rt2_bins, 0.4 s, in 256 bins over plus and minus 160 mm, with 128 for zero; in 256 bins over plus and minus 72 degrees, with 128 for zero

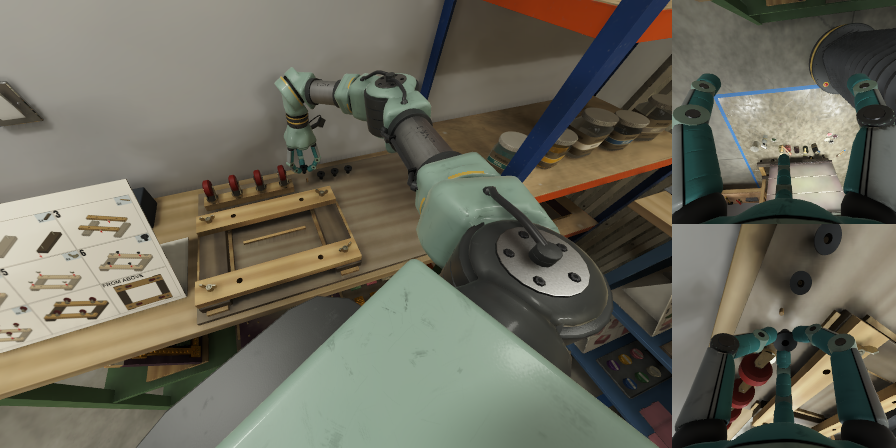R 617 -400 87, 0 0 -100, -91 41 0, 21, tips 0 -18 146, 17 10 146, -16 9 145. L 347 396 281, 0 0 -100, 0 -100 0, 142, tips 0 82 147, 71 -41 147, -71 -41 147. Base. Head -42 52. Camera 82 -51 600, 45 -42 -79, -68 -74 0

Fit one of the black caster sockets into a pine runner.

0 86 203 137 128 128 128 245 128 128 128 128 128 128 129 129 128 128 128 128 128 128 128 0 128 128 128 128 128 128 128 128 128 128 128 128 128 128
